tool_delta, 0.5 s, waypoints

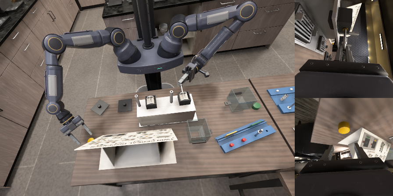R -450 747 264, 48 71 -52, 73 0 68, 66. L 109 669 541, -67 0 -74, 0 -100 0, 9. Base. Camera 832, -11 83 55, 99 13 0

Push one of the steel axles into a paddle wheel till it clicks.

R500500500 L526500525500500500491 B500500500
